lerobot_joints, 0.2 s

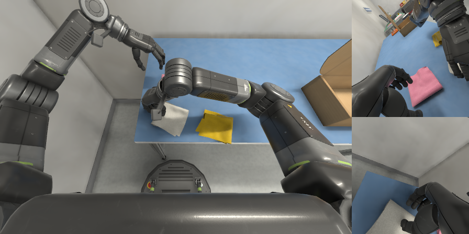R joints 75 16 -71 116 61 -82 24, 374 76 828, -4 -10 -99, 37 92 -11, 30, tips 15 24 125, 21 69 126, 4 70 125, -12 70 121, -27 72 109. L joints 83 35 -58 81 107 -79 -49, 547 100 907, 0 -15 -99, 0 99 -15, 60, tips 15 -9 124, 21 -84 125, 4 -84 125, -13 -85 122, -27 -87 109. Torso joints 188. Base. Head 0 54. Camera 141 1 1249, 45 0 -89, 0 -100 0
{"right_j1.pos": 75.4, "right_j2.pos": 15.8, "right_j3.pos": -71.3, "right_j4.pos": 115.6, "right_j5.pos": 60.7, "right_j6.pos": -81.7, "right_j7.pos": 23.7, "right_grip.pos": 32, "right_thumb_x.pos": 15.3, "right_thumb_y.pos": 24.2, "right_thumb_z.pos": 124.6, "right_index_x.pos": 21.1, "right_index_y.pos": 69.4, "right_index_z.pos": 125.6, "right_middle_x.pos": 4.2, "right_middle_y.pos": 69.5, "right_middle_z.pos": 125.0, "right_ring_x.pos": -12.4, "right_ring_y.pos": 69.8, "right_ring_z.pos": 121.3, "right_little_x.pos": -27.4, "right_little_y.pos": 71.7, "right_little_z.pos": 109.4, "left_j1.pos": 82.7, "left_j2.pos": 35.0, "left_j3.pos": -57.9, "left_j4.pos": 80.6, "left_j5.pos": 106.9, "left_j6.pos": -79.2, "left_j7.pos": -48.6, "left_grip.pos": 63, "left_thumb_x.pos": 14.9, "left_thumb_y.pos": -9.2, "left_thumb_z.pos": 124.3, "left_index_x.pos": 21.1, "left_index_y.pos": -84.3, "left_index_z.pos": 125.4, "left_middle_x.pos": 4.0, "left_middle_y.pos": -84.1, "left_middle_z.pos": 125.2, "left_ring_x.pos": -12.9, "left_ring_y.pos": -84.5, "left_ring_z.pos": 121.8, "left_little_x.pos": -27.3, "left_little_y.pos": -86.6, "left_little_z.pos": 109.4, "t1.pos": 187.7, "forward.pos": 0.0, "left.pos": 0.0, "turn_left.pos": 0.0, "pan.pos": 0.0, "tilt.pos": 54.3}

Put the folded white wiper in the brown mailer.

{"right_j1.pos": 75.0, "right_j2.pos": 15.9, "right_j3.pos": -71.6, "right_j4.pos": 115.5, "right_j5.pos": 60.1, "right_j6.pos": -81.5, "right_j7.pos": 24.0, "right_grip.pos": 31, "right_thumb_x.pos": 15.1, "right_thumb_y.pos": 24.3, "right_thumb_z.pos": 124.6, "right_index_x.pos": 21.2, "right_index_y.pos": 69.3, "right_index_z.pos": 125.6, "right_middle_x.pos": 4.2, "right_middle_y.pos": 69.5, "right_middle_z.pos": 125.1, "right_ring_x.pos": -12.4, "right_ring_y.pos": 69.8, "right_ring_z.pos": 121.4, "right_little_x.pos": -27.4, "right_little_y.pos": 71.5, "right_little_z.pos": 109.4, "left_j1.pos": 82.7, "left_j2.pos": 35.0, "left_j3.pos": -57.9, "left_j4.pos": 80.6, "left_j5.pos": 106.9, "left_j6.pos": -79.2, "left_j7.pos": -48.6, "left_grip.pos": 63, "left_thumb_x.pos": 15.0, "left_thumb_y.pos": -9.2, "left_thumb_z.pos": 124.3, "left_index_x.pos": 21.2, "left_index_y.pos": -84.3, "left_index_z.pos": 125.4, "left_middle_x.pos": 4.0, "left_middle_y.pos": -84.3, "left_middle_z.pos": 125.3, "left_ring_x.pos": -12.9, "left_ring_y.pos": -84.6, "left_ring_z.pos": 121.9, "left_little_x.pos": -27.2, "left_little_y.pos": -86.6, "left_little_z.pos": 109.4, "t1.pos": 187.7, "forward.pos": -0.1, "left.pos": 0.0, "turn_left.pos": 0.0, "pan.pos": 0.0, "tilt.pos": 54.2}
